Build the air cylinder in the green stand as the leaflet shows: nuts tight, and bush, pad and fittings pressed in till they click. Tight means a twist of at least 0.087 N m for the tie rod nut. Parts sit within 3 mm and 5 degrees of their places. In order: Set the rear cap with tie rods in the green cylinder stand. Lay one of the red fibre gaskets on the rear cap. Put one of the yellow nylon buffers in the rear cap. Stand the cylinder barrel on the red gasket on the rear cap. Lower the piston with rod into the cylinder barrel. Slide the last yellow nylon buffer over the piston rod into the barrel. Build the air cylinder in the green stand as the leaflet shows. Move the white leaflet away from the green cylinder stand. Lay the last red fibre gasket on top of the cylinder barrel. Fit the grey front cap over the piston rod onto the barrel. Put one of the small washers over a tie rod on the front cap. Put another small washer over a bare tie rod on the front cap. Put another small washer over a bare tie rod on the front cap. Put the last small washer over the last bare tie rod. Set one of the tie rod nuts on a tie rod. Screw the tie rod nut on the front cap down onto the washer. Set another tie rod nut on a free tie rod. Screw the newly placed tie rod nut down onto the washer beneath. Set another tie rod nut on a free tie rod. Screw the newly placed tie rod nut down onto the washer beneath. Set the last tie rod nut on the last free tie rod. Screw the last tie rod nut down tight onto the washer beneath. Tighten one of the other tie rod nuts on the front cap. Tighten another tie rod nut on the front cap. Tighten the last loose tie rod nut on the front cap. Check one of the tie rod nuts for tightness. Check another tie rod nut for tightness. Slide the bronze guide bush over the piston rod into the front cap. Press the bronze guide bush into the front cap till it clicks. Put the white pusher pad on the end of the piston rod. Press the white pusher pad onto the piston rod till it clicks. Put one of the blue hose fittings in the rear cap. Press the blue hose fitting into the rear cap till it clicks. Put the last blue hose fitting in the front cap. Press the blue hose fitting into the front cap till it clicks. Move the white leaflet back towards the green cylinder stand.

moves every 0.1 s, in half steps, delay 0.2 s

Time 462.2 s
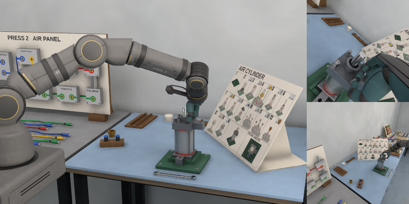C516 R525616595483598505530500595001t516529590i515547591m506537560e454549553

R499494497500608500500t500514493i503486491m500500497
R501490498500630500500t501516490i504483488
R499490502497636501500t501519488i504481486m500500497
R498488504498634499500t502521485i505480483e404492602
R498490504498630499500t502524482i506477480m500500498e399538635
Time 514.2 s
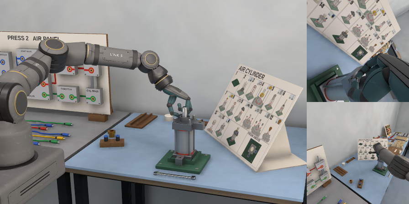C516 R518616609499599483599499489000t515529591i515547592m505537555e419558590

R501500503499488502500t500499500i500501500
R500498504499458502500t500498500
R501494507502426501500t500498500i499502500
R503492503502396501500t500498500i499503500e524394434
R504492502502380501500t500495500i499506500m500500501
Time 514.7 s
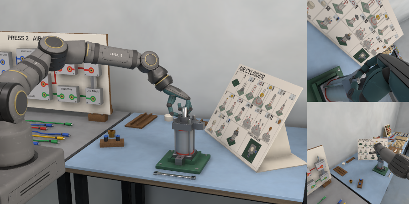C516 R518616610500598482600500503003t515527591i516548592m505537555e419556589

R503500497500378500500t500496500m500500504
R502504496501388498500t500498500m500500505
R501502498502422496500t500501500m500500505
hold
hold
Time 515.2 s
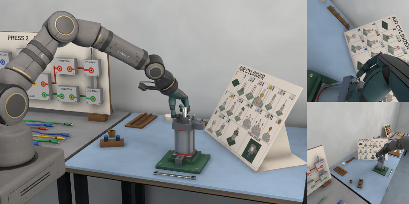C516 R518617610513598488565501576010t515523591i515554592m505537559e431535569

Rm500500501
Rm500500501
Rt500503500i501496500
R498500499500498500500t500505500i501494500
R498500499500496500500
R498500499500494500500i501494500
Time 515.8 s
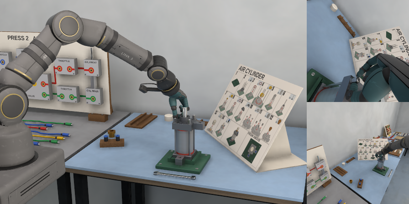C516 R518616610515598490557500582008t515525591i515554592m505537562e435534563

R500500500499494502500t500497499i500498499
R500500500499502502500t500504497i501493496m500500499
R500500500500514500500t502513492i503485489m500500497
R500498500500532500500t503523485i505478482
R500496500500546500500t504523484i506478481m500500497
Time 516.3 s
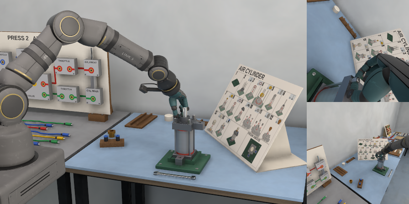C516 R518616610514598490555500584003t515527590i516548592m505537562e436534563

R498498499500554500500t504524484i506477481m500500497
R498500499500554500500t504524483i506477480
R498500499500540500500m500500497
Rt504524482i506476479
hold
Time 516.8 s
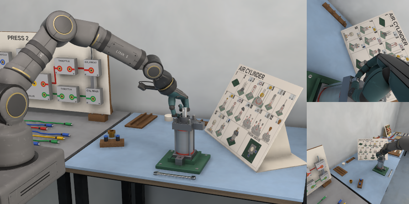C516 R518616610511599487578500563000t515529590i515547592m505537557e429536572

Rm500500498
Rt503521485i505479482m500500498
R500502500498504499500
R499500502500528500500t504522484i506478481m500501498
R499498502499556502500t504524482i506476479
R499498502500578500500
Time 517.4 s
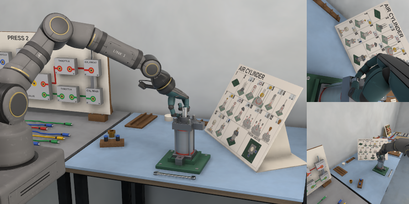C516 R518616610510599486583500555000t515529590i516547592m505537554e426538575

R497500501498584499500
R498500499499580497500i506476478
R500502500498570499500
R500502500498548499500
hold
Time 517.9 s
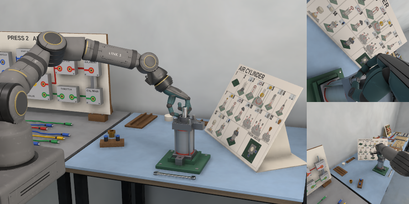C516 R518616609501599483600500504000t514529591i516547592m505538552e419552588

R500502500500508500500
hold
hold
R500502500500522500500
R500502500500542500500
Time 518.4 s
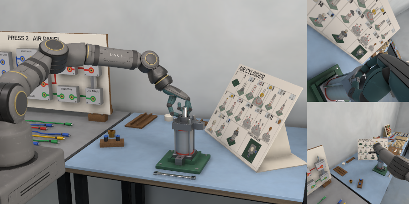C516 R517616609498598483599499488000t514529591i516547592m505538552e419558590

R500502500499554502500
R500502500499548502500
R500502500501532503500
R500502500500516500500
hold
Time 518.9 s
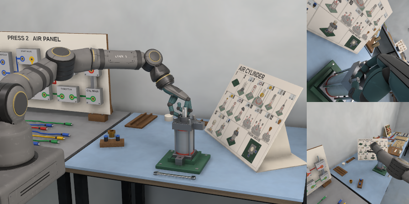C516 R517616609493598484592500460000t514529591i516547592m505538552e425564590

hold
hold
R500502500502498501500t503514492i503486491
R498502499502488501500t499500500i500499500e483496508
R500502500501458503500t500499500i500501500
R499500502499422502500t500498500i500502500
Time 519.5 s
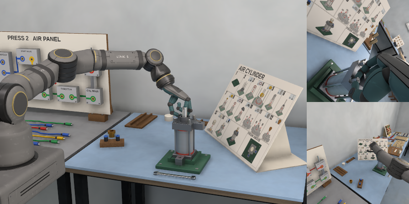C516 R517616609493599484590499457000t514529591i515547592m505538552e426565589

R500496504499390502500t500498500i500503500
R502494505500374500500t500497500i500503500
R502500501500372500500t500495499i499506499m500499504
R503504497501382498500t500497500m500500505
R503500497502420496500t501499500i500503499m500500506
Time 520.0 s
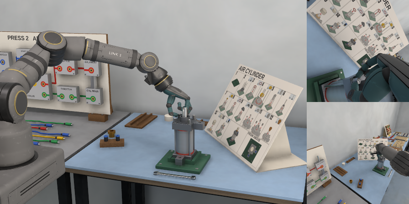C516 R517616610503599483598501522006t514526591i515551592m505538552e419552588

R503494499502458496500t501501500m500500505
Ri500499500m500500504
Rm500499504
hold
Rt500502500i500498500
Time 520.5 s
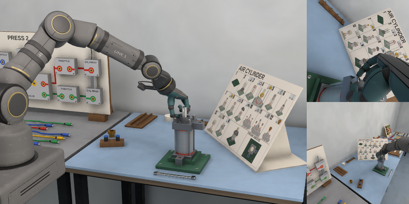C516 R518616610512598486578500563009t515525590i515554591m505537560e428536572

R502500501t500504500i500495500
R501500503499498502500
R501500503500496500500t500503500i501495500
R501500503500496500500t500497500i501495500
R502498501500504500500t500497500i501495500
R502498501500516500500i500495500
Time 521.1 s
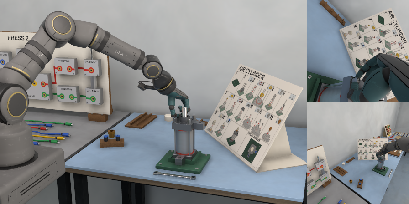C516 R518617610511598486577500564002t514527591i515549592m505536562e428536572

R500498500500532500500t501509496i501492495m500500499
R498498499500544500500t503520489i504484487m500500497
R499500497500554500500t504526483i506479480
R499500497500554500500i506479480m500500497
R498500499500540500500t504526482i506477478m500500497
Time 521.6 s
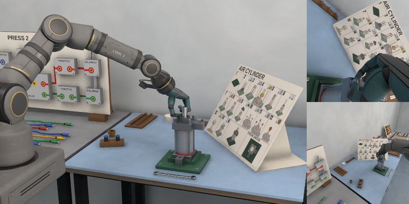C516 R518616610508599485588500548001t514527590i516546592m506536561e425539577

hold
Rm500500497
hold
hold
R500502500500516500500i506476477m500500498e490526518
R500500500500530500500
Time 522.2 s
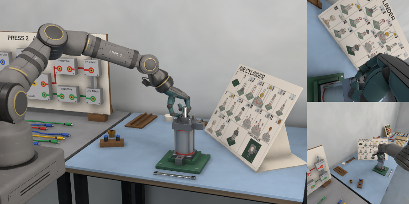C516 R518616610505599484596500528000t514528590i516546592m506536556e420546584

R500500500498538499500
R498502499498536499500m500501498
R498502499498524499500
hold
R500502500499504502500
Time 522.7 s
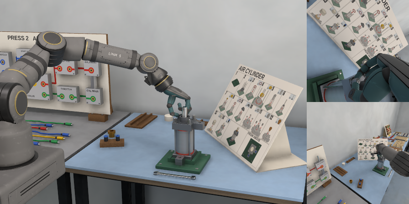C516 R518616610502598483599500511001t513528591i516546593m506537554e418553588

hold
hold
hold
R499502497500498500500t505521487i504480484
R499502497500496500500t502508497i501492496
R500502500500492500500t500499500i500501500
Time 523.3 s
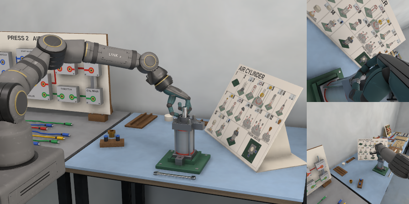C516 R518616610501598483600500505001t512528591i516546593m506537553e418555589

R500502500499492502500t500498500
R500502500499492502500t500498500i500502500
Rt501497500i500503500
Rt501495500i499508500m500500501
Ri499509499m500499505
